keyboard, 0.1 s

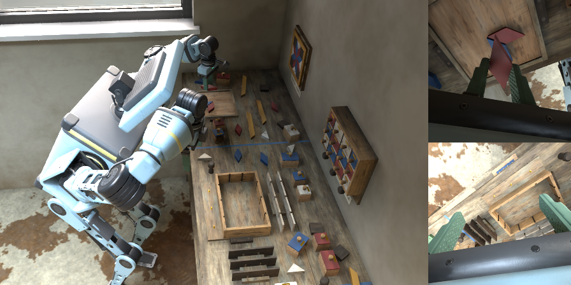R -50 898 919, 0 100 0, 28 0 96, 110. L -7 1079 1575, 0 100 0, -52 0 -85, 30. Base. Camera 1211, 1 68 74, 100 -2 0

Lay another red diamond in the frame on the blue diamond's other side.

L> a5 f14 w11 e2 x9
